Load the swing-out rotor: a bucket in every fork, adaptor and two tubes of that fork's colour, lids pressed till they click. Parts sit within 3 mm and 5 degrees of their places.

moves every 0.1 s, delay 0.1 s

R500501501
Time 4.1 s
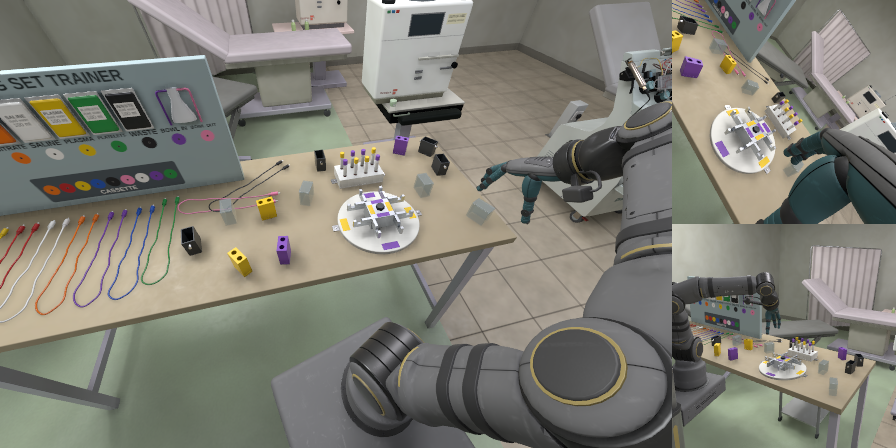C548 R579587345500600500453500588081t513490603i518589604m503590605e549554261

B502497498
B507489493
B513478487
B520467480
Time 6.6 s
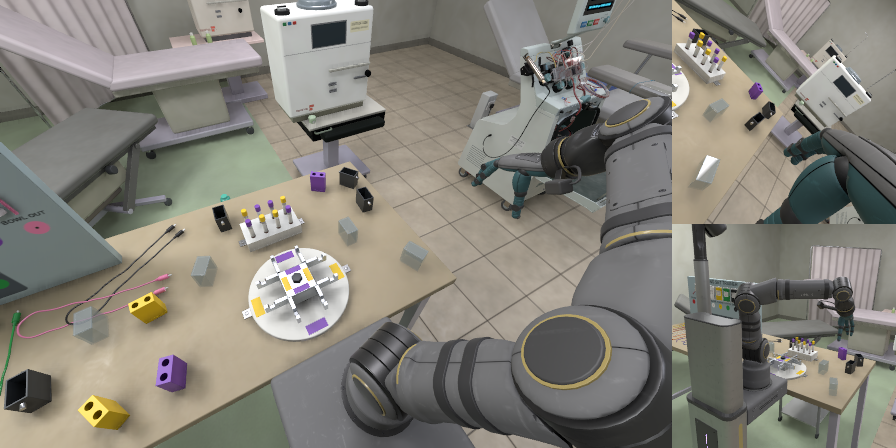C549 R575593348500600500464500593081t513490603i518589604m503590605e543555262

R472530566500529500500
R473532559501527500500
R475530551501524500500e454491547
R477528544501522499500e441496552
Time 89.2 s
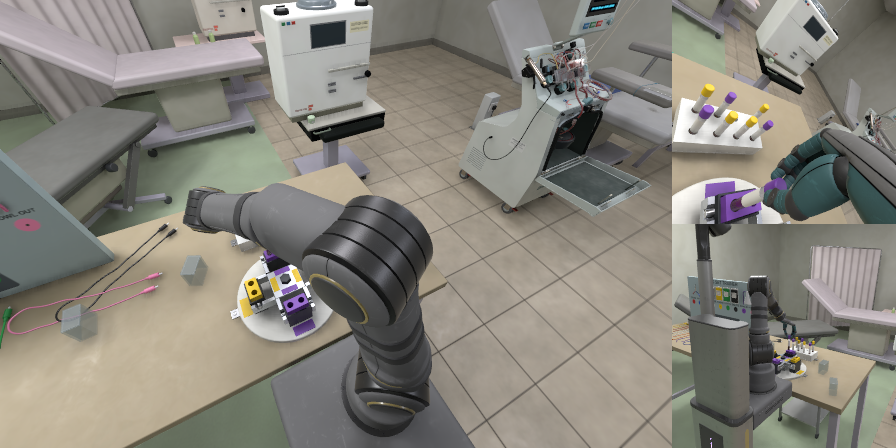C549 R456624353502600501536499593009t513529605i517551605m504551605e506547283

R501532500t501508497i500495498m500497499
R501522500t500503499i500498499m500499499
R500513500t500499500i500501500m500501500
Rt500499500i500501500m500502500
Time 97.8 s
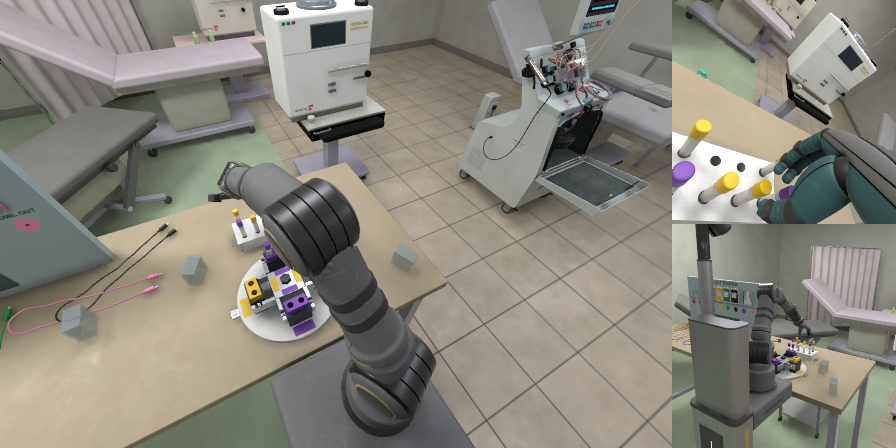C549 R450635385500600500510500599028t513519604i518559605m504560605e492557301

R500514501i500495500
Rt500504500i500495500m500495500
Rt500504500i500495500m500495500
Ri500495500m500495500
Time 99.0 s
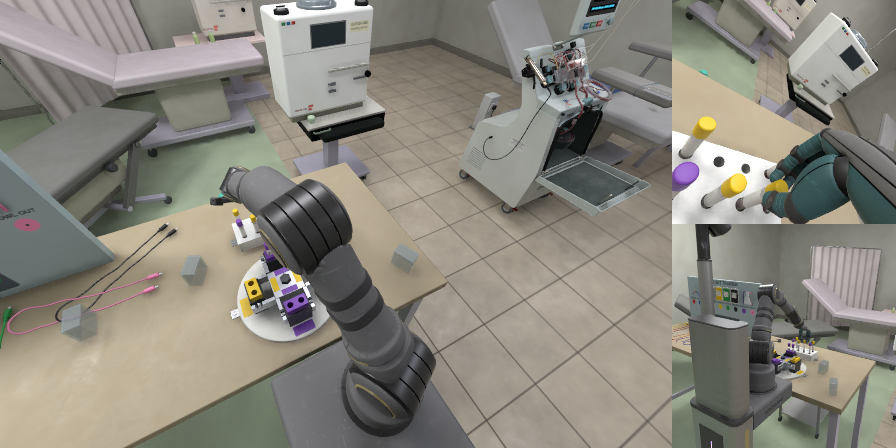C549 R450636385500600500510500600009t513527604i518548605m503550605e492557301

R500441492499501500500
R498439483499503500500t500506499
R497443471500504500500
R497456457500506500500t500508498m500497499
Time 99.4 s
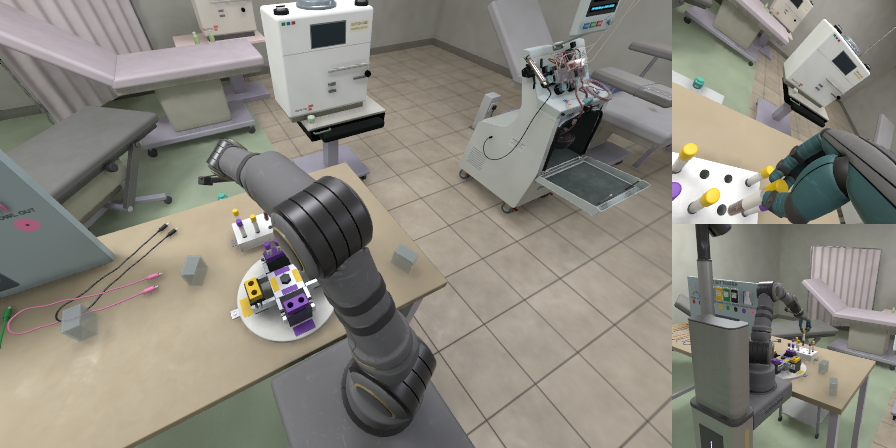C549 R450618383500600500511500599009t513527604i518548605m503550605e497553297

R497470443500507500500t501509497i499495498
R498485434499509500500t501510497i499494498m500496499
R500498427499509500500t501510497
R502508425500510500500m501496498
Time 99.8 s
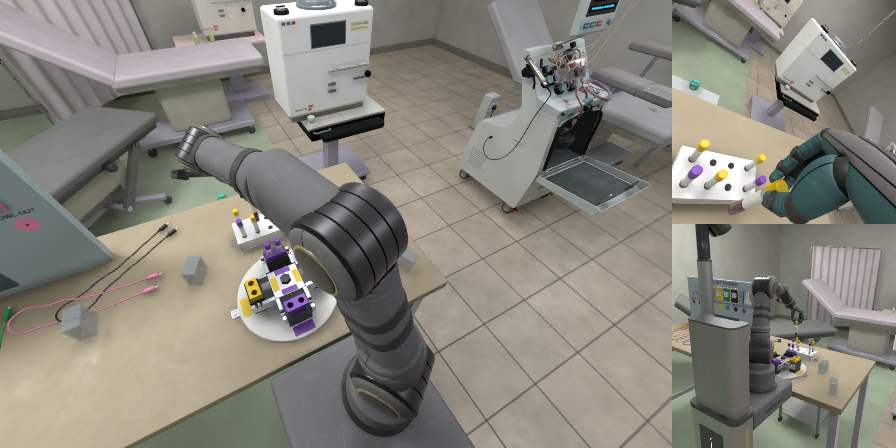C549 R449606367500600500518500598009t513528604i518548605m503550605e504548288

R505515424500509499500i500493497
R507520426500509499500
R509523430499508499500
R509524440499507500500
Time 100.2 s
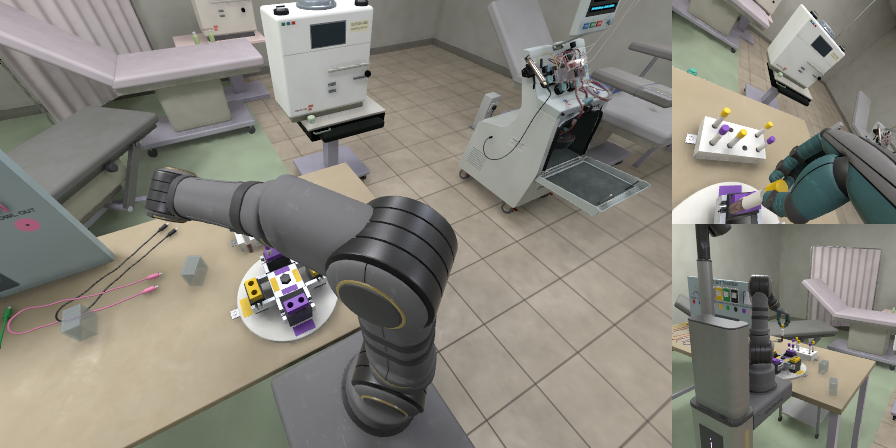C549 R449610341500600501529499596009t513527604i518548605m504549605e514545280

R507523454499506500500
R505519471
Rt500508498i499495499
R502507494t500507498i499496499m500497499
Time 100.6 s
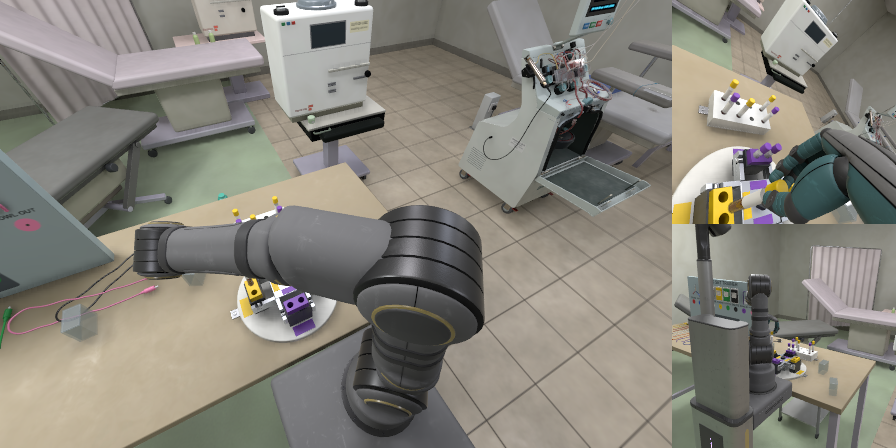C549 R451616326500600500535500594009t513527604i518548605m504549605e516545278

hold
R500502500
hold
hold
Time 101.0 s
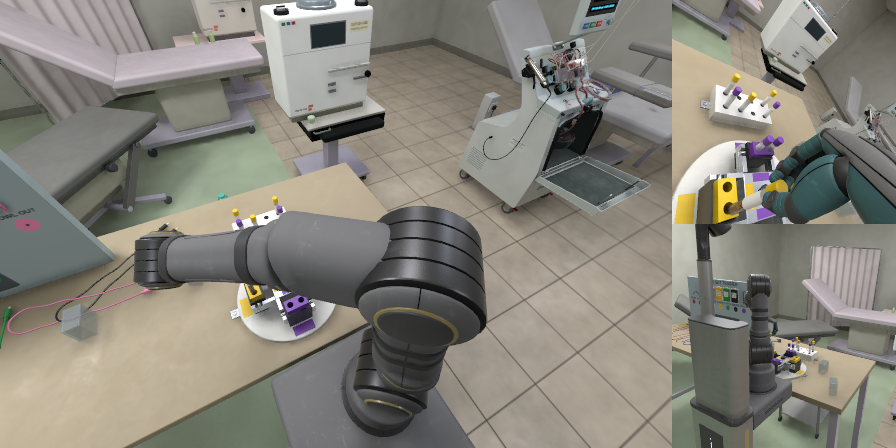C549 R452617325500600500535500594009t513527604i518548605m504550605e516545278

R499505501501500499500
R498510501503500499500
R498518501
R499524501
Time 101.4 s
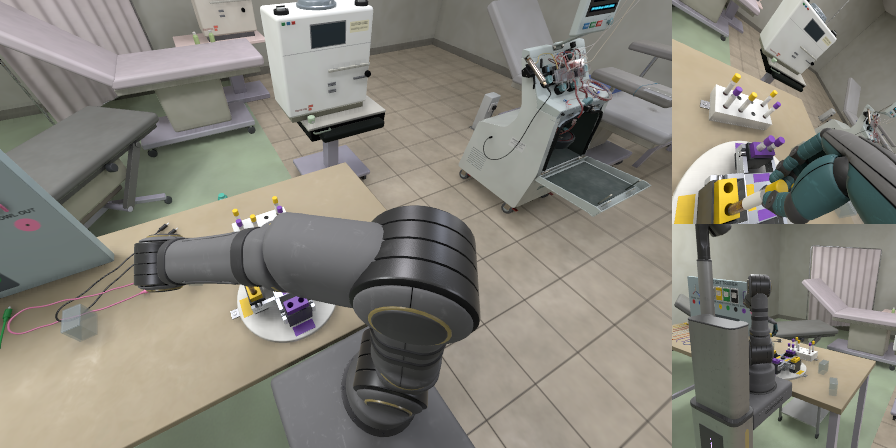C549 R451619325501600501535498594009t513527604i518548605m504550605e515545278

R500530501
R500535500
R500535500
R500531500t501505499i500497499m500498499
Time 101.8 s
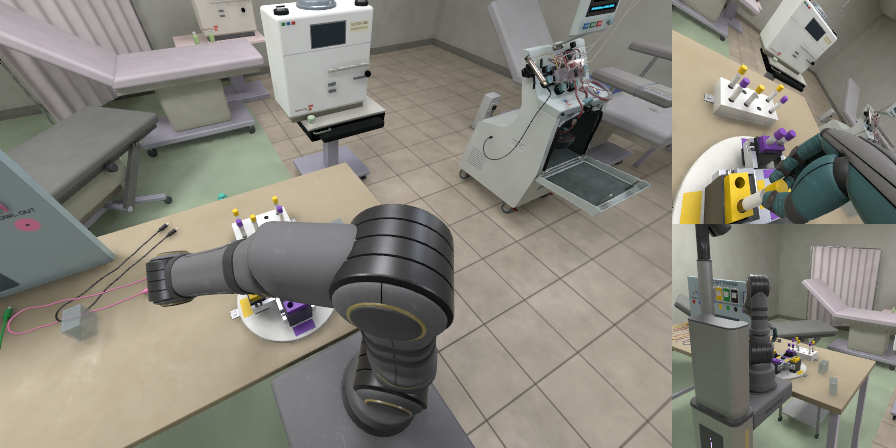C549 R451628326501600503535497594009t513527604i518548605m504550605e511545279

R501522500t500502500i500499500m500499500
R501513501t500499500i500501500m500501500
Rt500499500i500501500m500502500
Rt500498500i500502500m500502500
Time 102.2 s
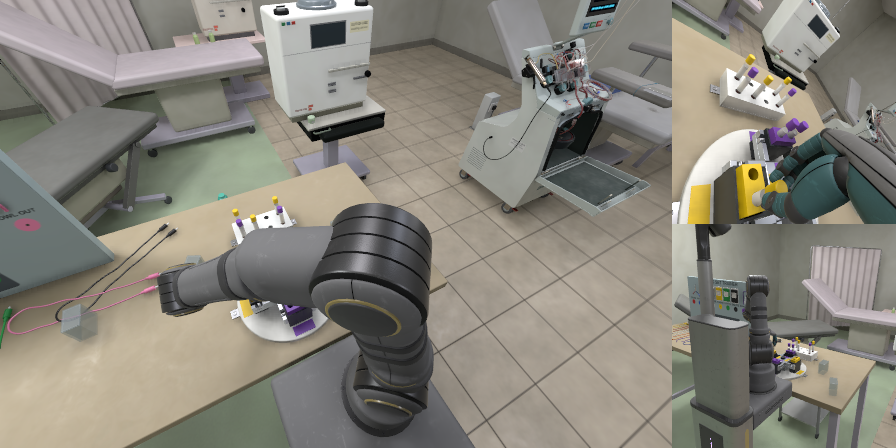C549 R451635325501600502535497594011t513526605i518549606m504550605e507546280

R500501500t500498500i500503500m500503500
Rt500495500i500507500m500506500
Rt500493500i500510500m500508500
Rt500495500
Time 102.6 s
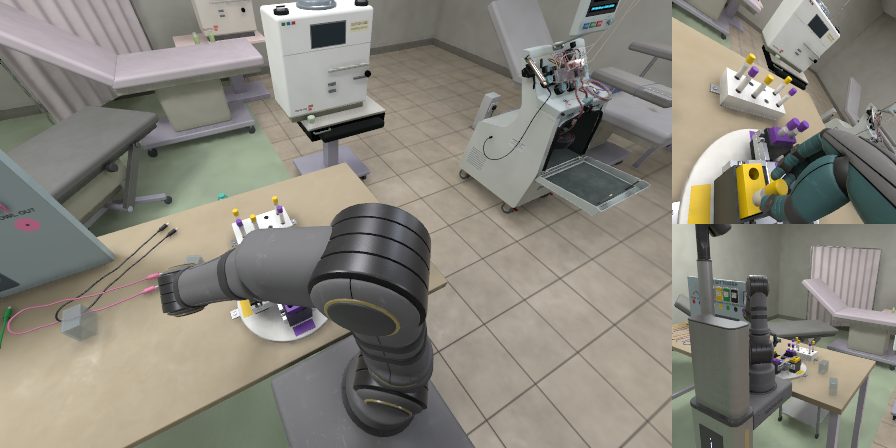C549 R451635325501600502535497594019t513523605i518554606m504555605e507546280

hold
Rt500501500i500500499m500499500
R500494501t501500500i500500499m500500499
R500484501t501500500i500499500m500500499
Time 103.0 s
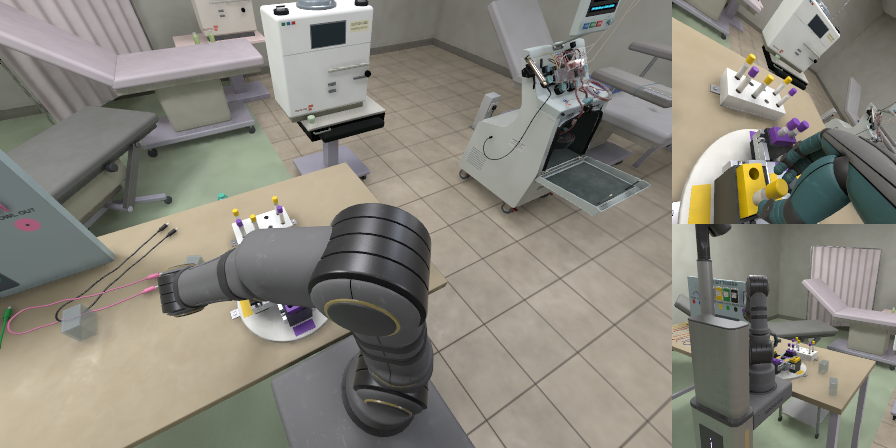C549 R451634325501600502535497594027t513519605i518559605m504559605e507546280

R499478506500499500500t500499500i500501501m500501500
R496479512500497500500
R490485528500493500500
R483491544499489500500
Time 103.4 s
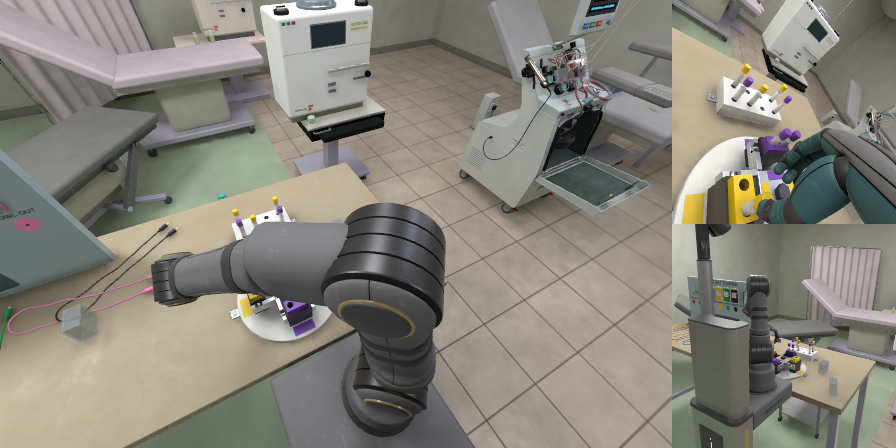C549 R450628329501600502532498595029t513519605i518560606m504560605e510545280

R476495559499486500500
R473498569499484500500
R472501573500482500500
R471504575500482500500
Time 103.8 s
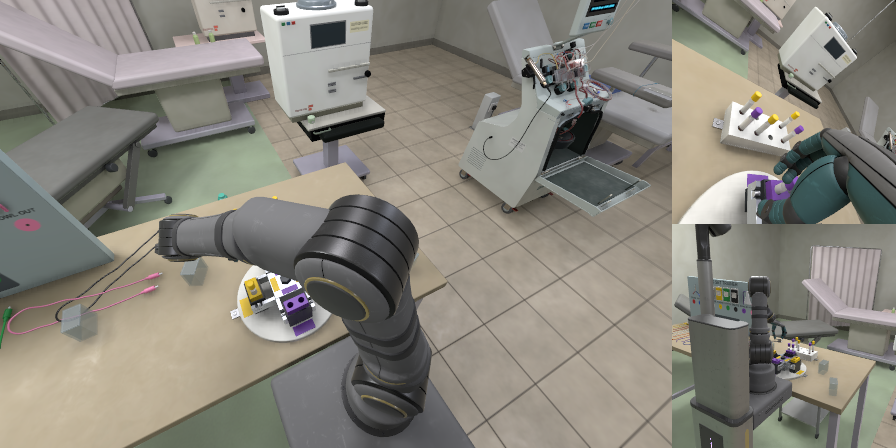C549 R443626346501600501519499598029t513519605i518560606m504560605e505547284

R471506576500482501500e466520531
R471508576500482501500
R472510572500482501500
R474513567500483501500
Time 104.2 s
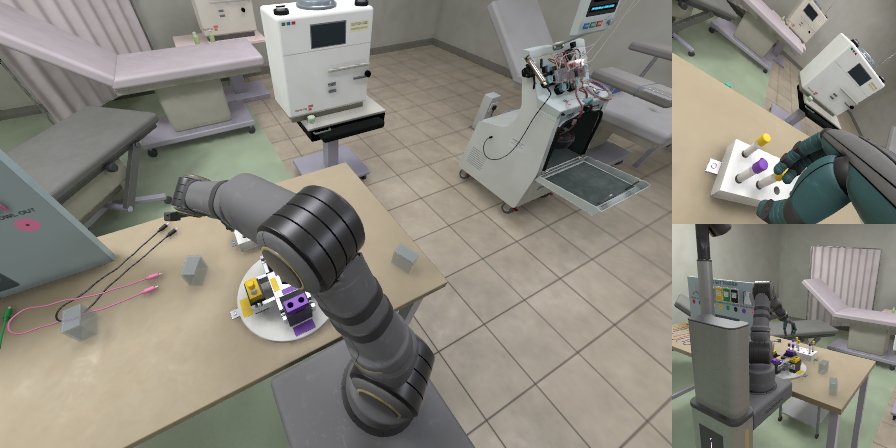C549 R433628372501600500497500600029t513519605i518560606m504560605e491555297

R480517553500487501500
R487521536500491501500
R493524519
R497526508t500501500i500497500m500499500
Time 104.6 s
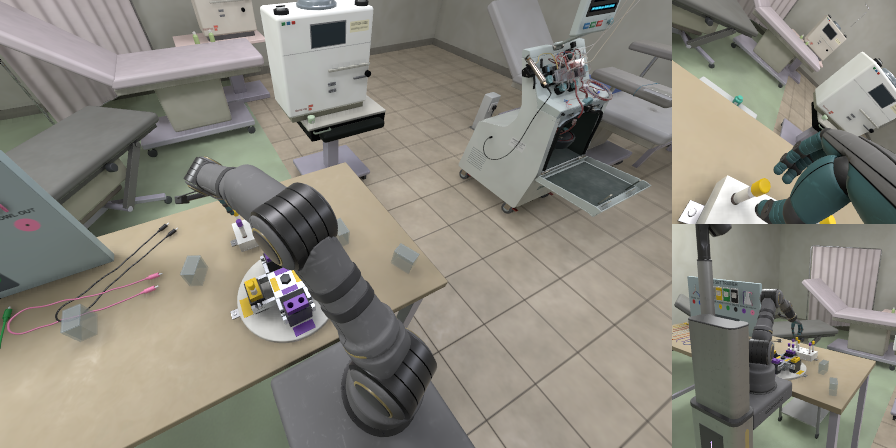C549 R428634386501600499485501599029t513519605i518560606m504560605e487564307

R498522503t500505500i500493500m500495500
R499516501
Rt500505500i500493499m500495500
Rt500504500i500493499m500495500
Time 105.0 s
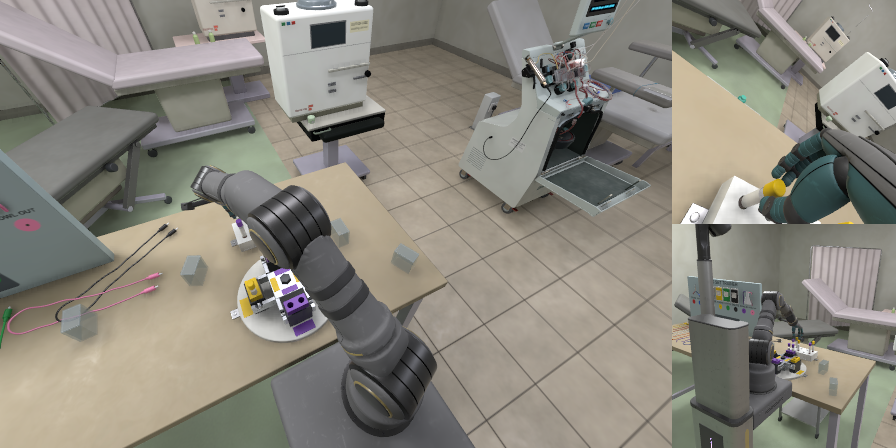C549 R427639387500600500484501599019t513523605i518553606m504555605e485566308

Rt500504500m500495500
R501501500t500504500m500495500
Rt500501500i499500500m500499500
Rt500504498i500498499m500500499
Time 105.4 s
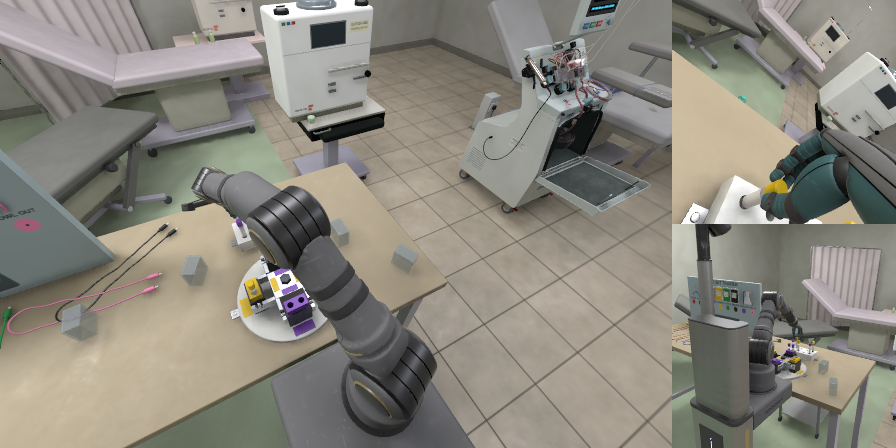C549 R427640387500600500484500599012t513526605i518549605m504550605e485565308

R500498500t500508497i500495498m500499498
R500488500m500499499
R500476500i500495498m500498499
R501464500t501506499
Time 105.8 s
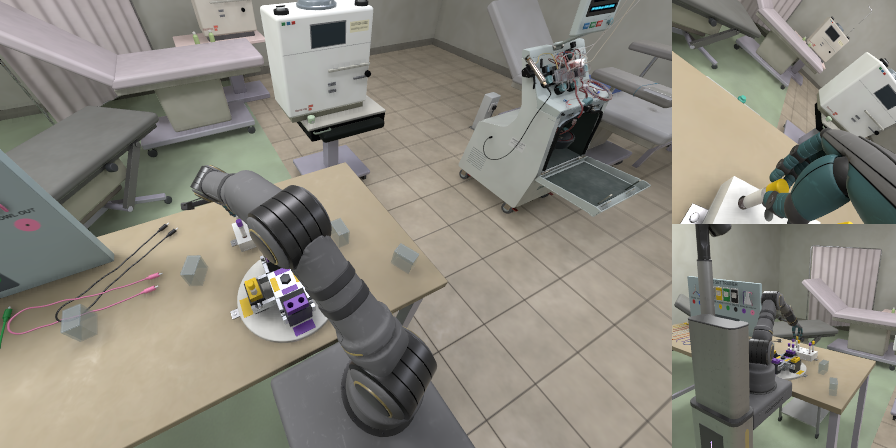C549 R427638387500600500484500599010t513528604i518549605m504551605e485565308

R501455499i499495498m500497499
R502445496500501500500t501507499i499495499
R504440491500502500500t501507498
R508444481500505500500t501508498i500494499
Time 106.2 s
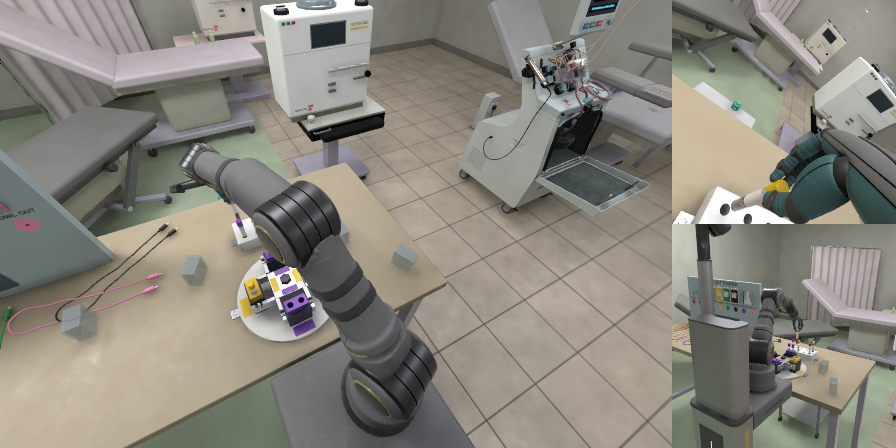C549 R427623386500600500485500599009t513528604i518548605m503550604e488562306

R513456469500508500500t501509497i500493498m500497499
R518473454500512500500m500496499
R523488443500515500500t502510497i499493497
R526502435500518500500
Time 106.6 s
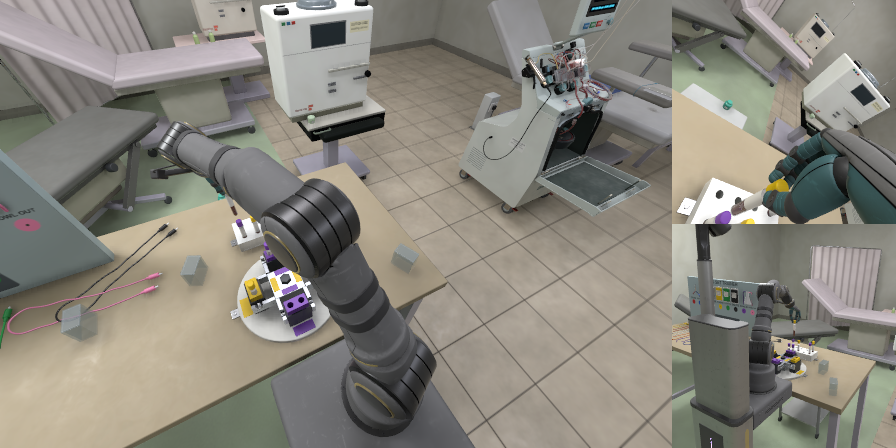C549 R432608373500600500496500600008t513528604i518547605m503550605e495553296

R528510432500519499500i499493497
R529516430499519499500
R528519431499519499500
R527519432499518500500
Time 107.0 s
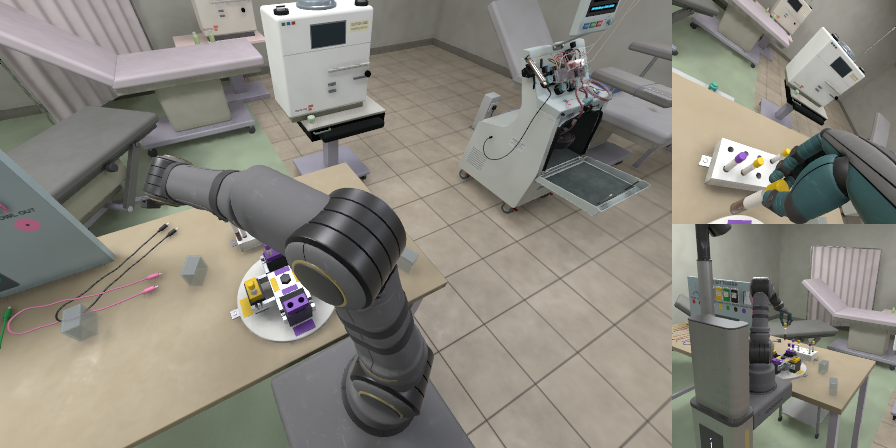C549 R441612351500600500517500599008t513528604i518547605m503550605e505547285

R525518438500517500500
R521514450500514499500
R515511464500510499500
R509507480499506499500
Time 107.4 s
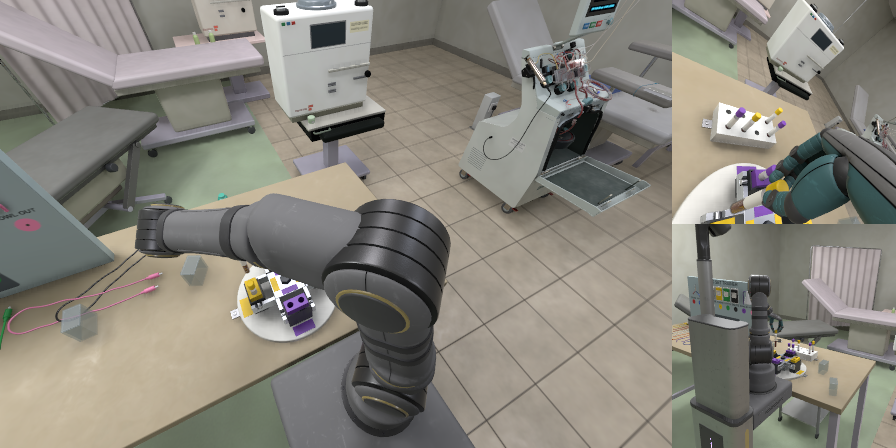C549 R447616335499600501531500595008t513528604i518547605m503550605e510545281

R504504491
hold
hold
hold
R499506500501500500500
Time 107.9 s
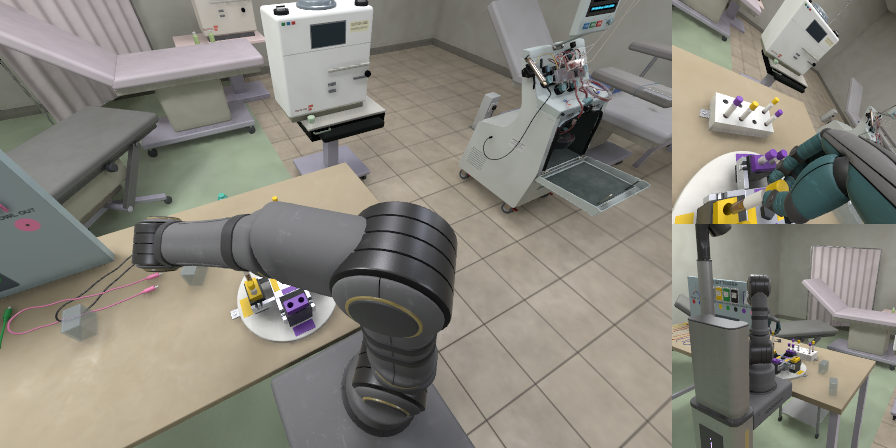C549 R449617331500600500535500594008t513528604i518547605m503550605e512545280

R498511500
R498518500
R499523500
R500530500
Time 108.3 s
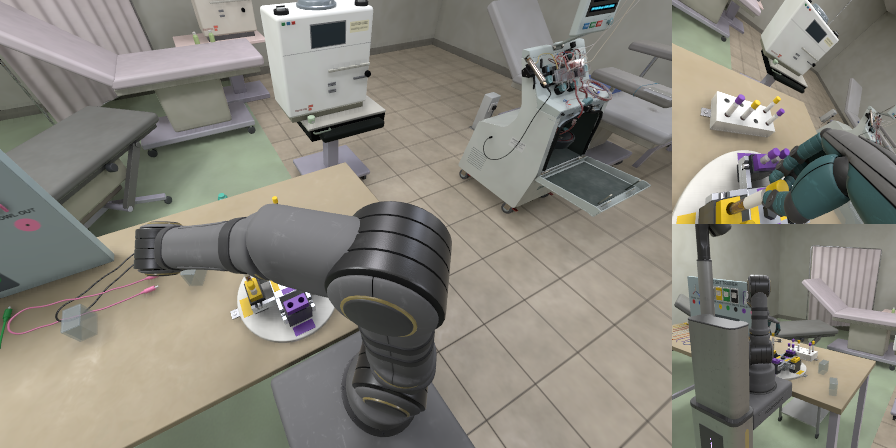C549 R448619331500600501535499594008t513528604i518547605m503550605e511545280

R500535500
R500536500
R500532500t500508498i499495498
R500523500t500503500i500498500m500499500
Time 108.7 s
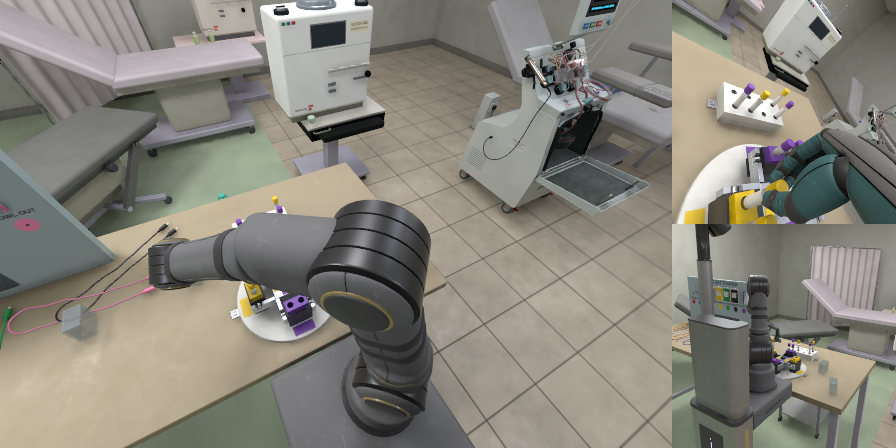C549 R448629331500600501535499594008t513528604i518547605m503550605e506546281

Rt500499500i500501500m500501500
R500506501t500499500i500501500m500502500
Rt500498500i500502500m500502500
Rt500498500i500502500m500503500
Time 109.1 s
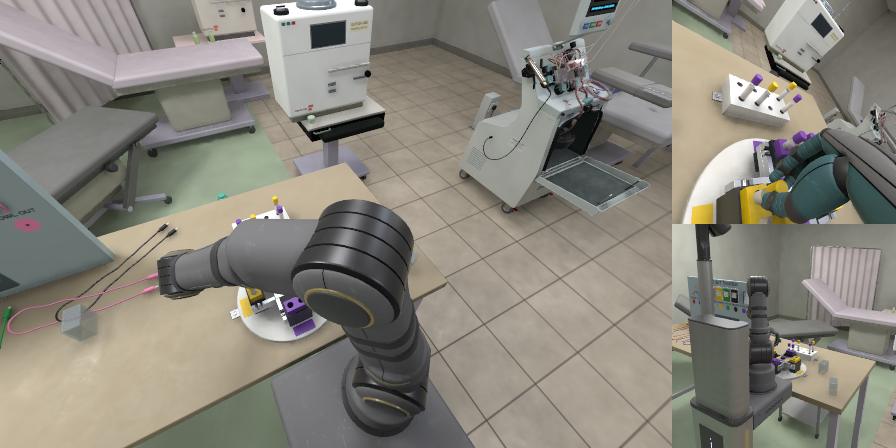C549 R448635331500600501535499594011t513526605i518549605m503551605e504547282

Rt500495500i500508500m500506500
Rt500493500i500510500m500507500
Rm500506500
hold
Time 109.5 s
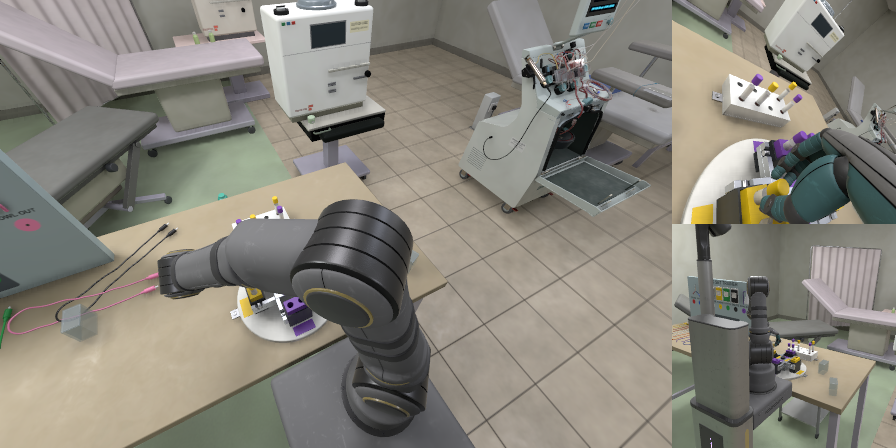C549 R448635331500600501535499594024t513521605i518557605m503558605e504547282

hold
R501491500t501500500
R501481501t500501500
R500476506500498500500
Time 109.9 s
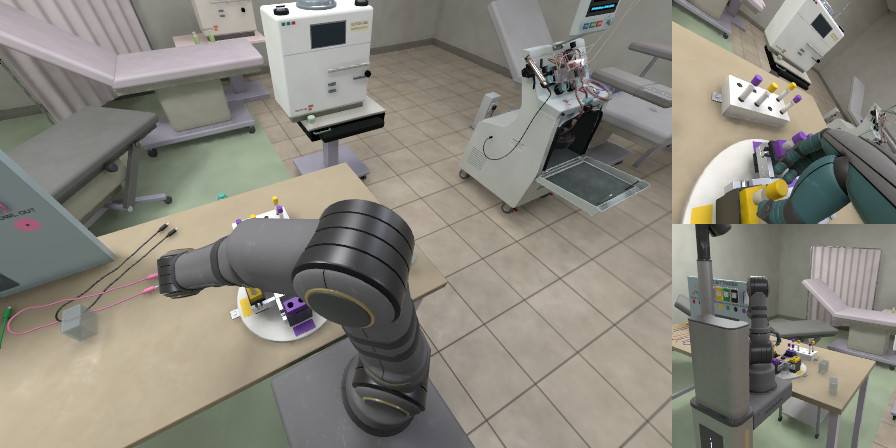C549 R448633331500600501535499594028t513519605i518560605m503560605e505547282

R498478515500494500500
R495485533500486500500
R493491550500478500500
R491499564500471500500
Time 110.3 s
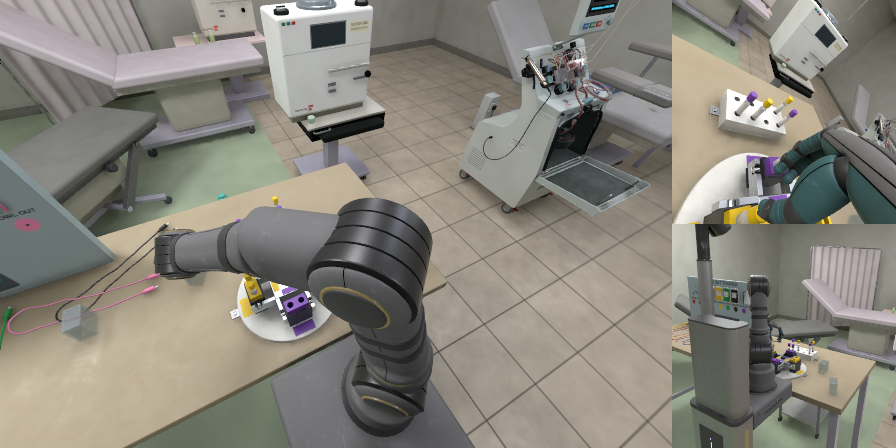C549 R447627337500600501527499596028t513519605i518560605m503560605e507546282

R490504572500467500500
R490509576500465500500t500499500
R490511577500465500500
R491512573501468501500
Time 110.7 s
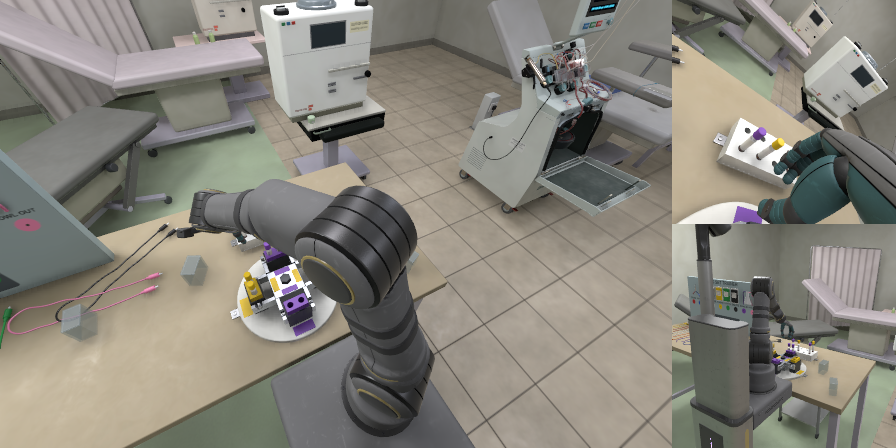C549 R444628359501600499491501600028t513519605i518560605m503560605e504547287

R492514565501472501500
R495517548501479501500
R497520530501486501500
R498523515
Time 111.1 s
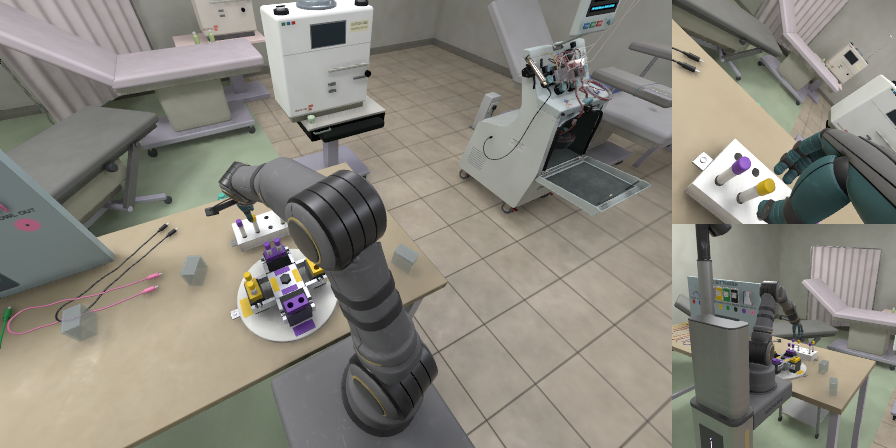C549 R442632378501600499463501593029t513519605i518560605m503560605e500552300

R499524506t500503500i500497500m500498500
R500520502t500506500i500495500m500495500
R500513501
Rt500505500i500495500m500495500
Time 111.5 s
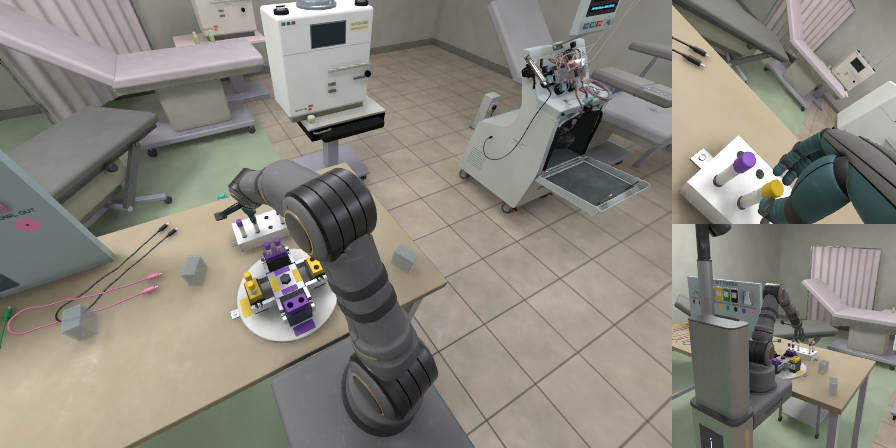C549 R441639381500600500459500591022t513522605i518557605m503557605e498555304

R500503500t500504500i500495500m500495500
Rt500504500i500495500m500495500
Rt500505500i500495500m500495500
Rt500503500i500497500m500498500
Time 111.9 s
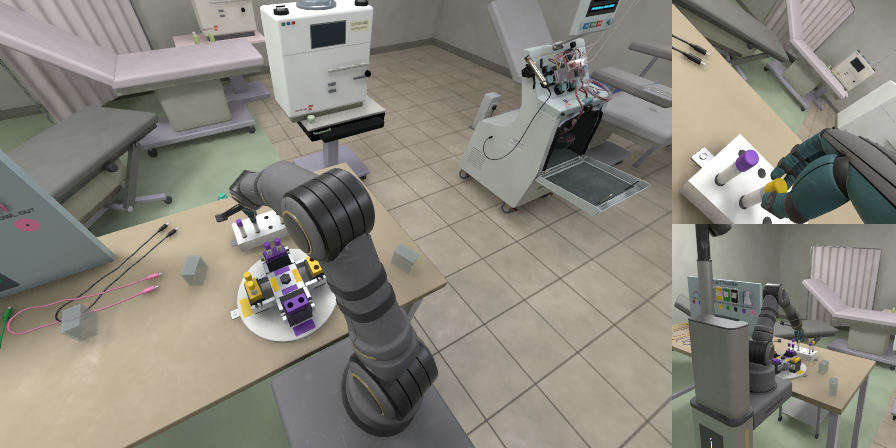C549 R441640381500600500459500591012t513527605i518551606m503551605e498556304

Rt500504499i500497499m501500500
R500496500t501508497i499495498m501499499
R500486500
R500473500t501510497i499493498m500496499
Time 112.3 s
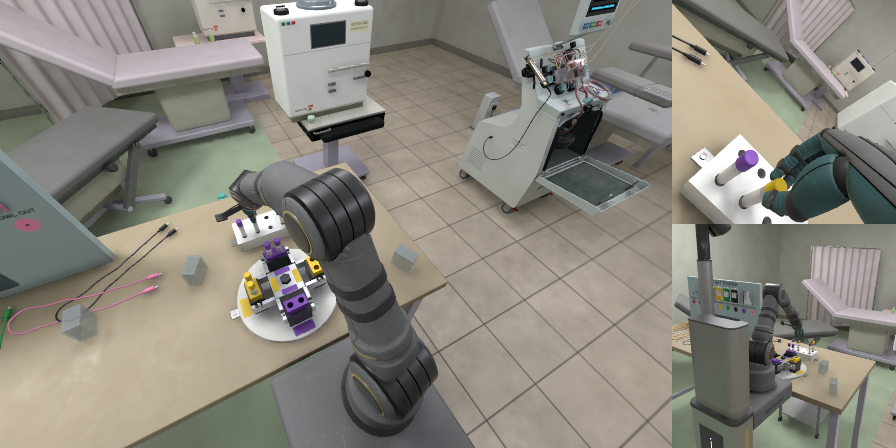C549 R441639381500600500459500591010t513528604i518550605m504551605e498555304

R501462500i500493498
R504457499500497500500m500496499
R510458497500492500500
R521460492500483500500t501510497
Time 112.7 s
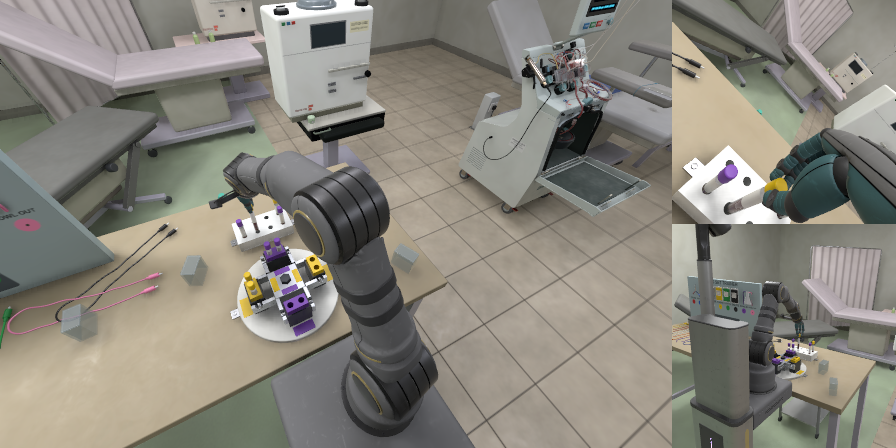C549 R442627381500600500458500591009t513528604i518550605m503550605e501553302

R533463485499474500500i499493498m500496498
R544464477500467499500t501511496
R551467470500462499500t501512496i499492497
R554471464500460500500
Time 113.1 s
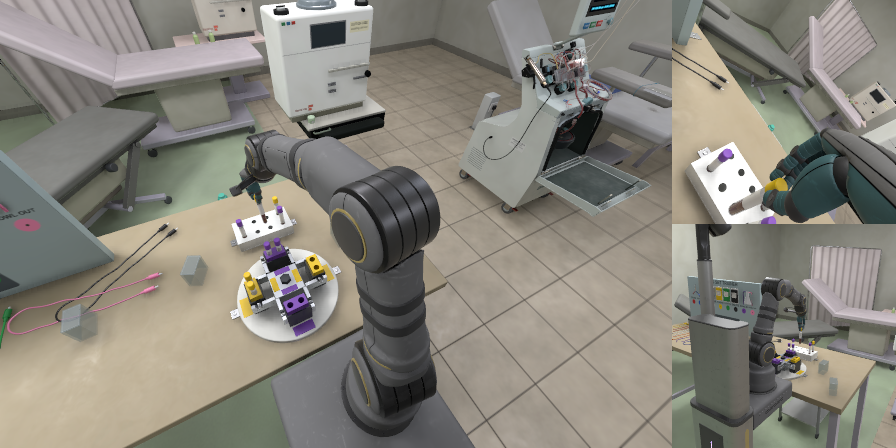C549 R452615376501600500435501576009t513528604i518550606m503550605e512548296

R556476459500460501500
R555484455500462501500
R554493453500464501500
R549506456499468501500
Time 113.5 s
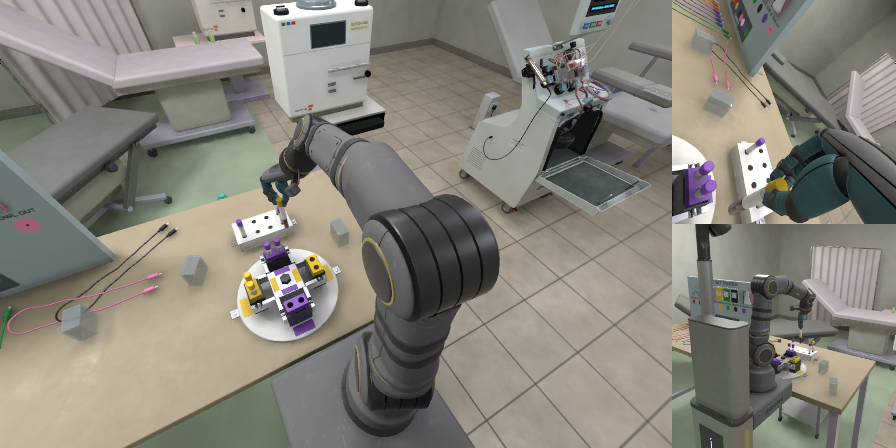C549 R470607362501600501409500542009t513529604i518550605m503550605e518545283

R542519461499474500500
R533527469499480500500
R523530478499487500500
R514525486499492500500
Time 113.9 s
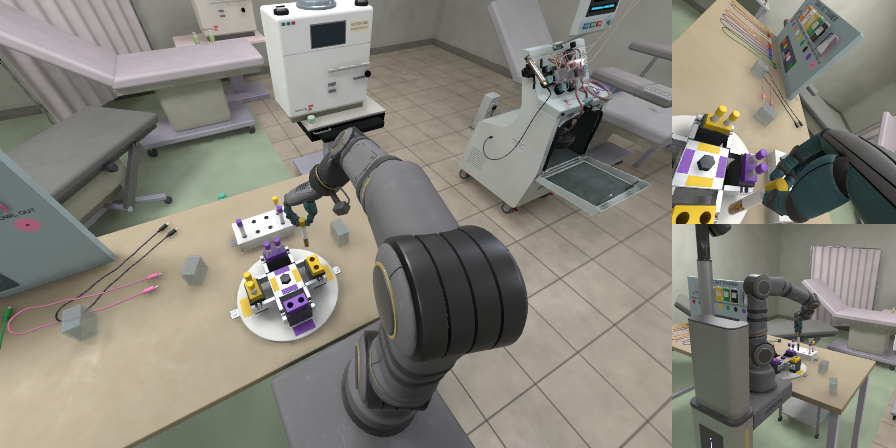C549 R483613349500600501401499513009t513529604i518550605m503550605e519544275

hold
hold
R501503500499500499500
hold
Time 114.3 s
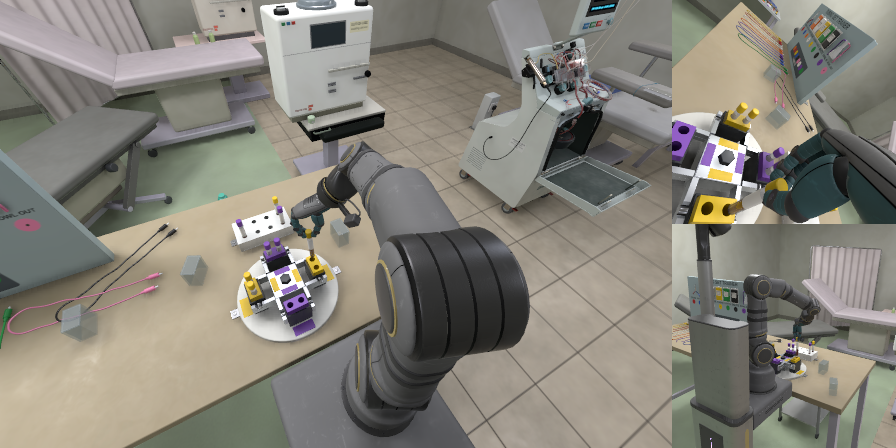C549 R485617348499600500400499510009t513529604i518550605m503550605e520544275

hold
hold
R501506500500500502500
R501511500499500503500
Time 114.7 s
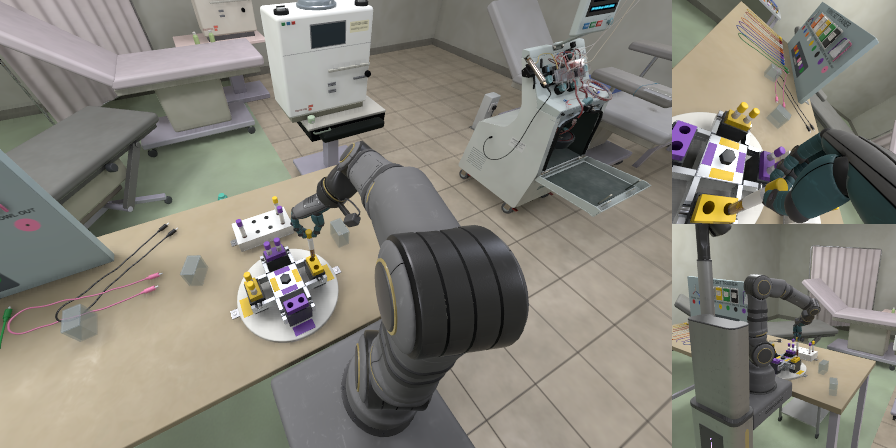C549 R485617348500600500400500510009t513529604i518550605m503550605e520544275

R501518500499500503500
R501524500
R500530501
R500535500
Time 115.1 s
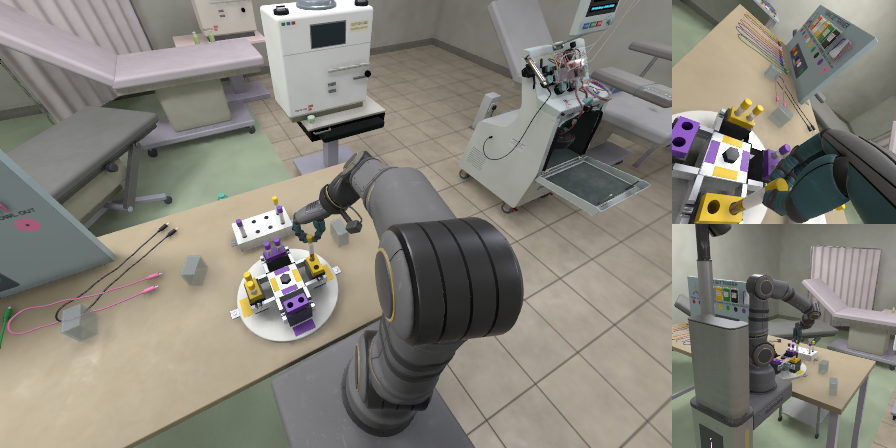C549 R485622348497600499401497510009t513529604i518550605m503550605e520544277

R500535501
R500532500t501508498i500494498m500497499
R500522500t500503499i500498499m500499499
R500513500t500499500i500501500m500501500
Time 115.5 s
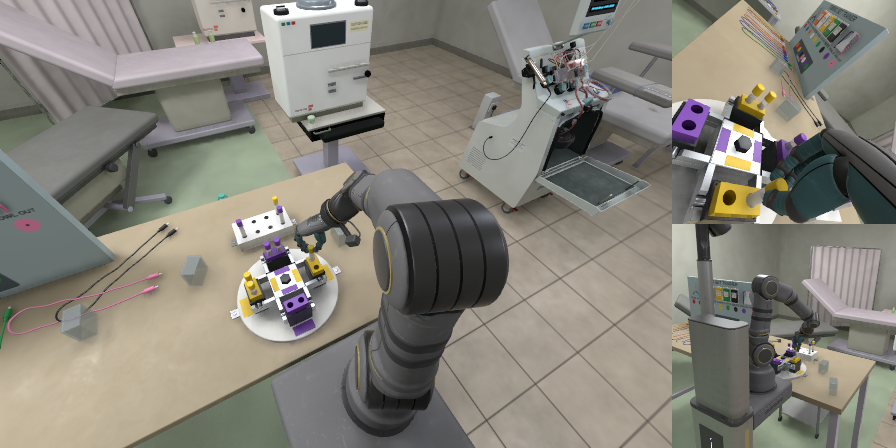C549 R485633348497600499401497510009t513528604i518550605m503550605e520545283

Rt500499500i500502500m500502500
Rt500498500i500502500m500502500
Rt500498500i500502500m500503500
Rt500495500i500506500m500506500
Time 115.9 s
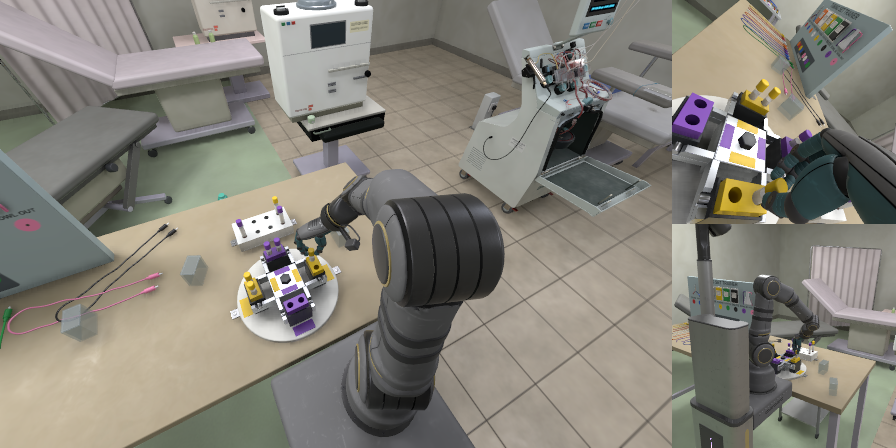C549 R485635348497600499401497510014t513526604i518552605m503552605e520545285

Rt500493500i500508500m500508500
hold
hold
hold
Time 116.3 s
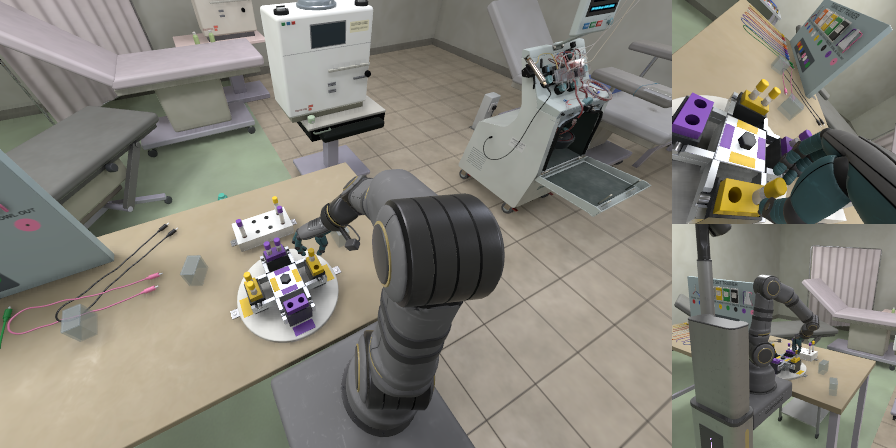C549 R485635348497600499401497510027t512520604i518559605m503559605e520545285

hold
hold
hold
hold
